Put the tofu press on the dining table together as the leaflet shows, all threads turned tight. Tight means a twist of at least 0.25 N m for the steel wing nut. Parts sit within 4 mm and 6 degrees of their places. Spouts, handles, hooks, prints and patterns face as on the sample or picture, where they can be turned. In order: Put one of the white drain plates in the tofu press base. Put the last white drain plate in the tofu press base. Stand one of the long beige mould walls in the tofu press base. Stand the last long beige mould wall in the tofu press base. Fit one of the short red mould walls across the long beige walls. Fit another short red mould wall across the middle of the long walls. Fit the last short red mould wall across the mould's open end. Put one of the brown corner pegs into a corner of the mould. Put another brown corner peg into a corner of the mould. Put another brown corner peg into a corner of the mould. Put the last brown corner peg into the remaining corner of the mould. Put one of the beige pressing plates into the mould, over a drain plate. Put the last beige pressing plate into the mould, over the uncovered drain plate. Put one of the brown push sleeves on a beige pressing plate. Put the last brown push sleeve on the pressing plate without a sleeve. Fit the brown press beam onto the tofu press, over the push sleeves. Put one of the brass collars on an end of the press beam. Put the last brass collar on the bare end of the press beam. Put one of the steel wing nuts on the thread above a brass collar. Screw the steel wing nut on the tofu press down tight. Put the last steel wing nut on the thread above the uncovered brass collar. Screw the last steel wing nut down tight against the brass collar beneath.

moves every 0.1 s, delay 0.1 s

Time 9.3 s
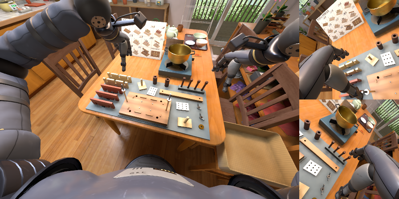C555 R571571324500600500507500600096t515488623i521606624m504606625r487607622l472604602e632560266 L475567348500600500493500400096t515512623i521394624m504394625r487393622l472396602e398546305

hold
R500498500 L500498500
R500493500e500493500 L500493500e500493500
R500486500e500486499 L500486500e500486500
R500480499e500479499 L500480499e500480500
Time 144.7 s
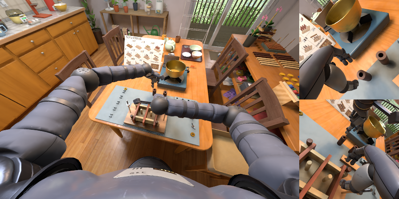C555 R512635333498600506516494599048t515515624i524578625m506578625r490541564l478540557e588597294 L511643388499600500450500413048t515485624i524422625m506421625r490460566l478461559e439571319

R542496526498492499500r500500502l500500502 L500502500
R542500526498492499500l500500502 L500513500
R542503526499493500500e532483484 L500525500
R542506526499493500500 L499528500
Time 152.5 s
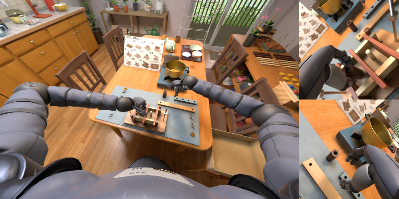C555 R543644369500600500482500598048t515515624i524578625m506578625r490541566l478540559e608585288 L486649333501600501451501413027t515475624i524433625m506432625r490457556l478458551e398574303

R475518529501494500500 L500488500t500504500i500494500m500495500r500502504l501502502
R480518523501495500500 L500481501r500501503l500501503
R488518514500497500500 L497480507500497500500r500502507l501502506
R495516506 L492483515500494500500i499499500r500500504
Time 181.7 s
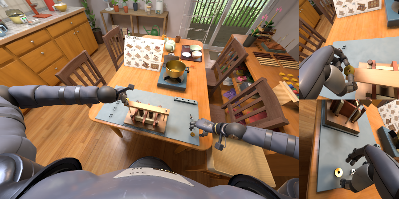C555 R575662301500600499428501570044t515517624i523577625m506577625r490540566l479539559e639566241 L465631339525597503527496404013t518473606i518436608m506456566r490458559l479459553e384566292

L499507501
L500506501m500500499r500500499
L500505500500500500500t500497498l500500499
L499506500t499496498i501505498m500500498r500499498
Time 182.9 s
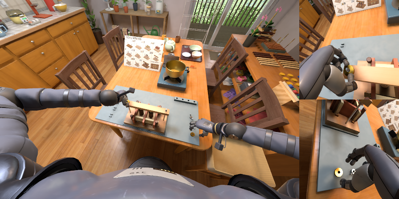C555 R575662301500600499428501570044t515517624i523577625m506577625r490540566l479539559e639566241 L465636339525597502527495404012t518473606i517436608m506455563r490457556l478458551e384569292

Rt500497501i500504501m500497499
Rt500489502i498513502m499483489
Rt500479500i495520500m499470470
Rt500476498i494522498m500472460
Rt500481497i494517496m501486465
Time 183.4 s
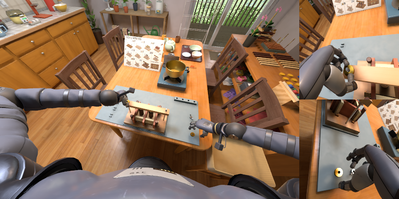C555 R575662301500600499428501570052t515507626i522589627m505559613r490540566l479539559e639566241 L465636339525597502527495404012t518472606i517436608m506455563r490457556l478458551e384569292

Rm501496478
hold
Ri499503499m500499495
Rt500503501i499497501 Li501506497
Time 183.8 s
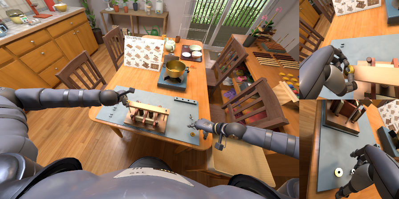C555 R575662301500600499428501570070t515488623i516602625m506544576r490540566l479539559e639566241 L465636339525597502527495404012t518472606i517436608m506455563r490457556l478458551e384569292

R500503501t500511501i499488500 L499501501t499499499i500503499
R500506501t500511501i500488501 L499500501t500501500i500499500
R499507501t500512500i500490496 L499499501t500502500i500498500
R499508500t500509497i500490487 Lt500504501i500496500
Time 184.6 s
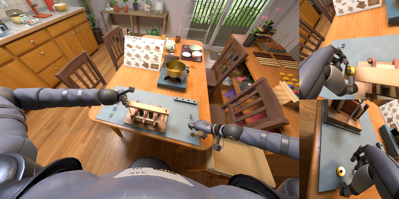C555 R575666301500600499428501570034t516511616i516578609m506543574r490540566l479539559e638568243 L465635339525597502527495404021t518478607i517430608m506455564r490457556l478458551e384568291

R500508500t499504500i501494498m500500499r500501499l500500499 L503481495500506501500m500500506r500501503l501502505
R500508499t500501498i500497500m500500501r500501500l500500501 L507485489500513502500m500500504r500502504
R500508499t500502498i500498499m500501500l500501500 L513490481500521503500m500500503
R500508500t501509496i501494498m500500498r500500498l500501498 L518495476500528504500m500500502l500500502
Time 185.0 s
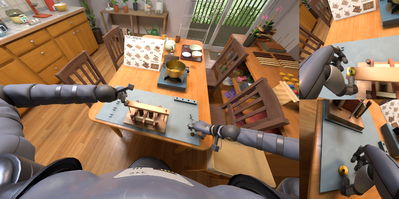C555 R575670300500600499428501570026t516518609i517573607m506543574r490540565l479539559e638570244 L466627337523597500518496402022t517479606i517427608m506456572r490460562l479460557e382563291

R500508500t500501499i500501500m500500499r500500501l501500500 L520500473501532504500r500500502
R500508500m500500501r500500501l500499501 L520504472502533504500e499495500
R500505500i499504502 L520505472502532504500r500499501e503495504
Rm500500501 L520506472503532504500r500499501e505497506
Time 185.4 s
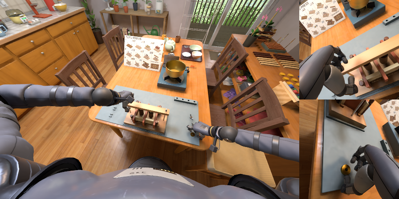C555 R575673300500600499429501570023t516520606i517573607m506544573r490540566l479539559e637572245 L474627325515599493472497404022t517479606i517427608m506456574r490461565l478461559e382562290

R500500500 L520508471503533503500e506499507
L519509471503533503500e508499509
L519509471504532503500e511499512
L519511471505532502500e515497515
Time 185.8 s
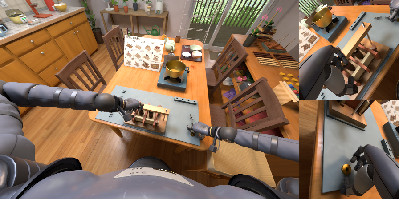C555 R575674300500600499428501570025t516519606i516575608m506544574r490540566l478539560e637573246 L483630312505600493430498429022t517479606i517427608m506456574r490460566l478460559e385561294

L519515472504531501500
L518517474504529501500
L513518480503522500500
L507518488502513500500
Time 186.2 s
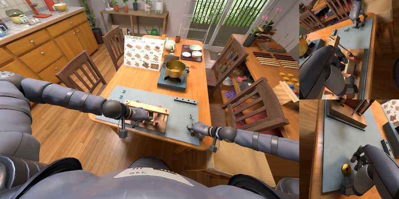C555 R575674300500600499428501570025t516519606i516575608m506544574r490540566l478539560e637573245 L491636300500600499405500469022t517479606i517427608m506456574r490460566l478460559e392561301

L502512494501506500500
L500504498
hold
hold
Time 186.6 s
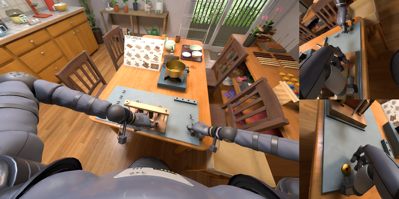C555 R575674300500600499428501570025t516519606i516575608m506544574r490540566l479539560e637573245 L493641297500600500402500481022t517479606i517427608m506456574r490460566l478460559e395563303

R500506501501500500500t501503500i501496500
R499512501t501504500i501495500
R499509500t501504500i501495500
Ri500495500
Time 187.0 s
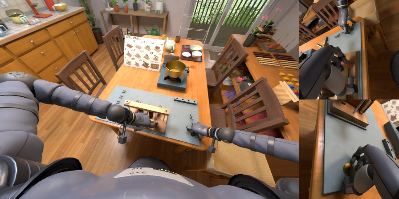C555 R574677301500600500428500570021t517522606i517571608m506544574r490540566l479539560e636575246 L493641297500600500402500481022t517479606i517427608m506456574r490460566l478460559e395563303

Ri500495500
Rt500503500i500495500
Rt500503500i500495500
Rt501504500i501495500
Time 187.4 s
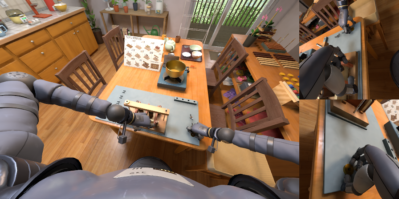C555 R574677301500600500428500570015t517524606i517566608m506544574r490540566l478539560e636575246 L493641297500600500402500481022t517479606i517427608m506456574r490460566l478460559e395563303

Rt501504500i501495500
Rt500500499i500498499
Rt499502499i500497498m500500498r500500498l500501498
Rt500505498i501494497m500500497r500500497l501500497
Ri501494497m500500497l501501497
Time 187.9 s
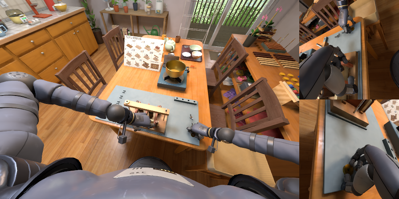C555 R575677301500600500428500570013t517526606i518563608m506544574r490540566l478539560e636575246 L493641297500600500402500481022t517479606i517427608m506456574r490460566l478460559e395563303

Rt500506498i501492497m500500497r500500497l501501497
Rm500500497r500500497
Rm500500497l500500498
R500498500m500500497r500500497l500500498
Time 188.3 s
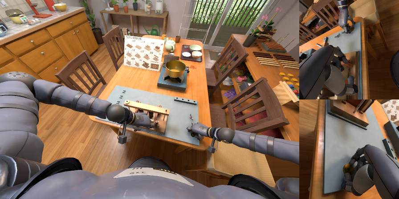C555 R574677301500600500428500570011t518527607i517564609m506544570r490541562l479540556e636575246 L493641297500600500402500481022t517479606i517427608m506456574r490460566l478460559e395563303

R499488501
R497475502m500500497r500500497l500501498
R492464504500501500500
R485457506500503500500m500500497r499501498l500501498
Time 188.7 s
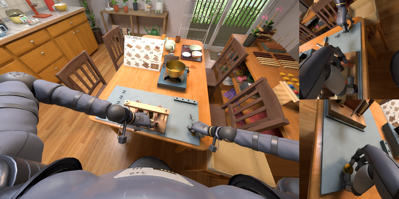C555 R574672301500600500429500570011t518528607i517564609m506544567r491540559l479540554e637572245 L493641297500600500402500481022t517479606i517427608m506456574r490460566l478460559e395563303

R478457510500504500500e502489501
R474460512500504500500
R470463515500504500500m500501499r500501499l500501499
R467465516500505500500
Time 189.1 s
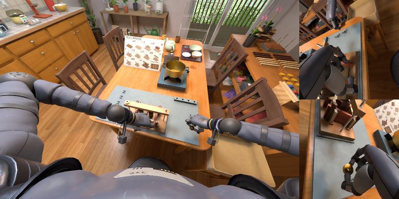C555 R565654305500600500432500574011t518528607i517564609m506544564r490541557l478541552e638568245 L493642297500600500402500481022t517479606i517427608m506456574r490460566l478460559e395563303

R465468517500505500500
R463470518500505500500r500501499
R462472518500506500500e484507541
R462473518500506500500 L500500500
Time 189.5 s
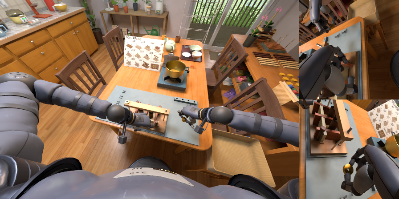C555 R550639312500600500438500579011t518528607i517564609m506545563r490542556l478542551e634571257 L493642297500600500402500481022t517479606i517427608m506456574r490460566l478460559e395563303

R462475518500506500500
R463479518500506500500
R469487515500505500500
R477495511500503500500
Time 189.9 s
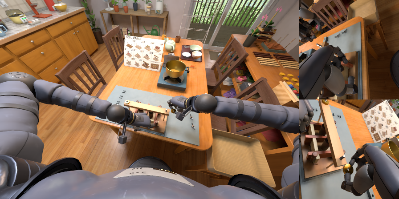C555 R533628320501600500446500584011t518528607i517564609m506545563r490543556l478542551e624574276 L493641297500600500402500481022t517479606i517427608m506456574r490460566l478460559e395563303

R487504507501502500500
R494509503
R498508500
hold
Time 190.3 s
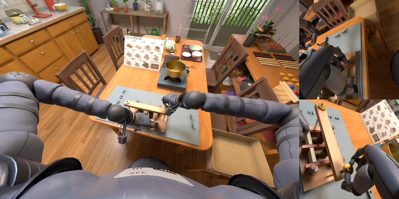C555 R526629324501600500449500586011t518528607i517564609m506545563r490543556l478542551e617577283 L493642297500600500402500481022t517479606i517427608m506456574r490460566l478460559e396563303

hold
hold
R500500500
R500502500499500500500
R500504500498500500500
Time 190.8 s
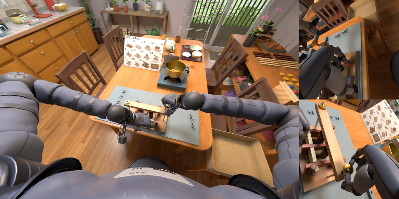C555 R526630324501600500449500586011t518528607i517564609m506545563r490543556l478542551e617577283 L493642297500600500402500481022t517479606i517427608m506456574r490460566l478460559e395563303

R500505500
R500505500
R500505500e500500500
R500506500
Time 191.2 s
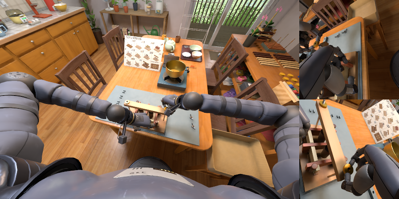C555 R526632324501600499449501586011t518528607i517564609m506545563r490543556l478542551e617578283 L493642297500600500402500481022t517479606i517427608m506456574r490460566l478460559e395563303

R500506500
R500505500
R500505500
R500505500
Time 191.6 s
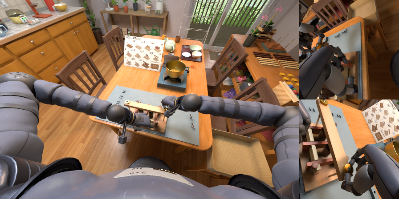C555 R526635324501600499449501586011t518528607i517564609m506545563r490543556l478542551e617579282 L493642297500600500402500481022t517479606i517427608m506456574r490460566l478460559e395563303

R500506500
R500504500
R500502500
hold
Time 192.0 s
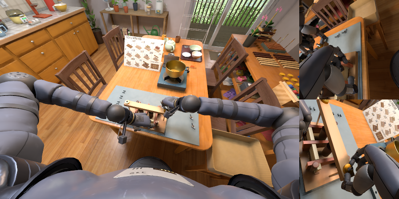C555 R526637324501600499449501586011t518528607i517564609m506545563r490543556l478542551e617580282 L493642297500600500402500481022t517479606i517427608m506456574r490460566l478460559e395563303

hold
R500500500t499502499i501495498
Rt501500500i500499500
R500499500t500498500i500501500
Rt500497501i500503500
R500497500t499495501i499504500
R500495500t499493500i499508499m500499503r500499502l500499501
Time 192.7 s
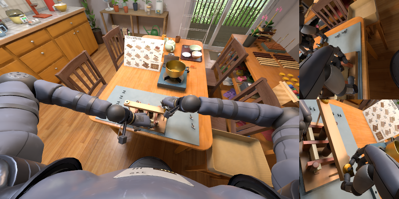C555 R526636324501600499449501586014t518526607i517566609m506545563r490543556l478542551e616580282 L493642297500600500402500481022t517479606i517427608m506456574r490460566l478460559e395563303

R500488500t499496499m500500506r500497503l501498505
R500482500i500504499m500500506r500498506l500499503
R500480500t500501499m500500506r500499504l501498505
R500481499m500499505l500499504
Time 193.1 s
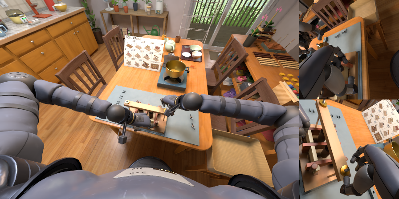C555 R526632324501600499449501586023t517520607i516573608m506544568r490540559l478540554e617578283 L493642297500600500402500481022t517479606i517427608m506456574r490460566l478460559e395563303

R500488500m500499504r500500502
Rm500500503r500500502e501494502
Rr500500502l501500502
Rr500500502
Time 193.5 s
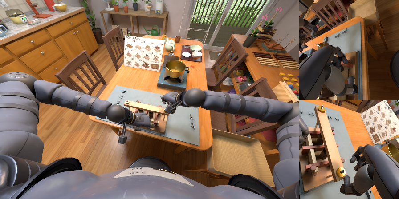C555 R526626324501600499449501586022t517521606i517573608m506543573r490540563l478539558e617575284 L493642297500600500402500481022t517479606i517427608m506456574r490460566l478460559e395563303

Rr500500502 B500500499
Rr500500502 B498500491
B495500477
R501499499 B492500460
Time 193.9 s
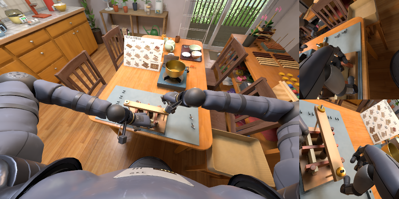C555 R526626324501600499449502586022t517521606i517573608m506544574r490540565l479539560e618574283 L493641297500600500402500481022t517479606i517427608m506456574r490460566l478460559e396563303

R502499498 B489501447
L502500499 B487501437
L502500499 B486501433
R500500499 B486501433
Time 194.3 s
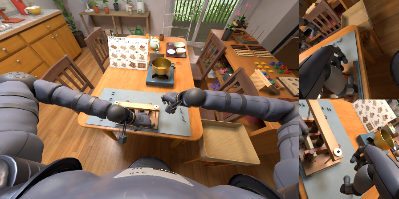C555 R526626324501600499449502586022t517521606i517573608m506544574r490540566l479539560e617574283 L493642297500600500402500481022t517479606i517427608m506456574r490460566l478460559e395563303

B486501436
B488501444
B491500455
B494500469
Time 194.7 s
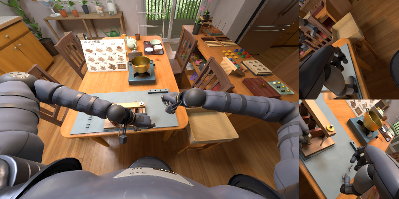C555 R526626324501600499449501586022t517521606i517573608m506544574r490540566l479539560e617574284 L493641297500600500402500481022t517479606i517427608m506456574r490460566l478460559e396563303

L498500501 B497500485
R498500502
R498500501
hold
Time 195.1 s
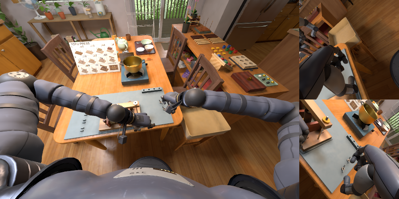C555 R526626324500600499449501586022t517521606i517573608m506544574r490540566l479539560e617574284 L493641297500600500402500481022t517479606i517427608m506456574r490460566l478460559e395563303

hold
hold
Li500500501
Lt500503506i500495508m500500507
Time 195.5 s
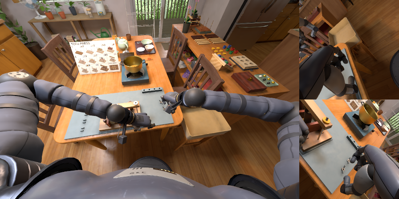C555 R526626324501600499449501586022t517521606i517573608m506544574r490540566l479539560e617574284 L493641297500600500402500481022t517479606i517427608m506456574r490460566l478460559e395563303

Lt500513515i501484516m499495525
Lt500524517i503474515m499470545
Lt498528511i506477509m500448542
Lt500522503m501448525
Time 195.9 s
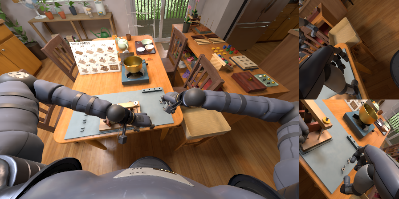C555 R526626324501600499449501586022t517521606i517573608m506544574r490540566l479539560e617574284 L493641297500600500402500481045t517491620i517410623m505451601r490460566l478460559e396563303

Lt498511499i504495500m502463507
Lt499504499i502496499m501482500
hold
R501497501 L501498501t499493501i501507500m500507499
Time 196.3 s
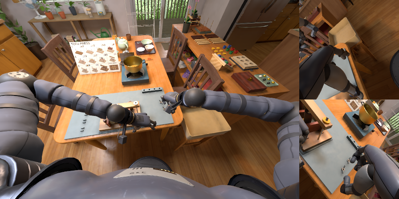C555 R526626324501600499449501586022t517521606i517573608m506544574r490540566l479539560e617574284 L493641297500600500402500481096t516512623i523396625m506396626r490460566l478460559e395563303

R503487503500501500500 L504493505500499500500t500488501i501512501m500512500
R505476507500502500500 L509491512500497500500t500488501i500513501m500512500
R508466512500503500500 L516496522500495500500t500488500i500512500m500512500
R511461516500504500500 L522503530500493500500t500488500i500512500m500512500
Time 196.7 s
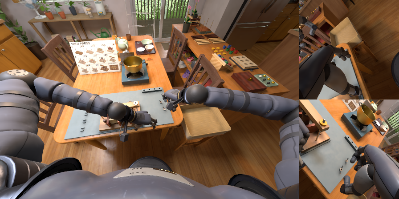C555 R527621325501600499450501587022t517521606i517573608m506544574r490540566l479539560e618571284 L495639300500600500402500479081t515501624i524406625m506405625r490460566l478460559e397562305

R513459519500505500500 L524508533500492500500t500487500i500511500m500512500
R514459519501505500500e502477501 L523511533500492500500t500487500i500511500m500512500
R513459519501505500500e502477501 L523512533500492500500t500489500i500512500m500512500
R513460519500505500500e500480502 L523513532501493500500t500491500i500505500m500505500
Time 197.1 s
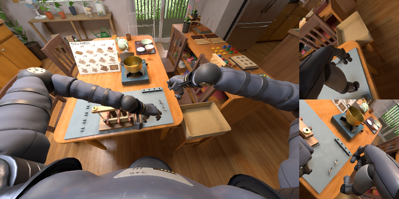C555 R532603333500600499456501590022t517521606i517573608m506544574r490540566l479539560e619562284 L505642314500600500405500468052t515487624i524420626m506419625r490460566l478460559e407564310

R513463518500504500500e500483501 L523514531501493500500t500498500i500505500m500505500e526508510
R512469516501504500500e500486501 L523514532500492499500t500498500
R509481513501503500500 L523515532500492499500t500498499i500503499
R506491509500502500500 L522517531501493500500t499500500i500501500
